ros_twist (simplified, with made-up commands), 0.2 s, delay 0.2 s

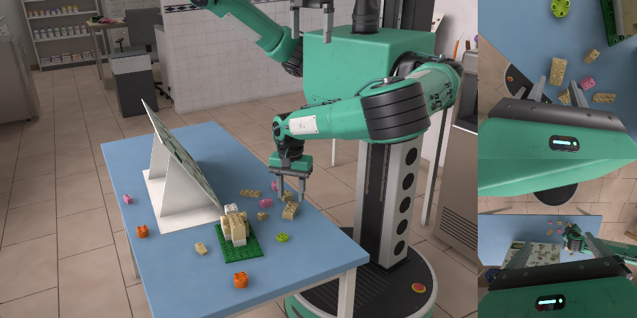R 260 -5 467, 0 0 -100, 0 100 0, 110. L 386 58 57, -1 -1 -100, 52 -85 0, 48. Base. Camera 1025 807 645, -48 -76 -43, -83 56 -6

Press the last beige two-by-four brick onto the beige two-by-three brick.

right_twist: {linear: {x: 0.000, y: 0.000, z: 0.000}, angular: {x: 0.00, y: 0.00, z: 0.00}}
right_gripper: {position: 0.110}
left_twist: {linear: {x: -0.010, y: 0.002, z: -0.048}, angular: {x: 0.00, y: 0.00, z: 0.00}}
left_gripper: {position: 0.048}
cmd_vel: {linear: {x: 0.000, y: 0.000}, angular: {z: 0.00}}
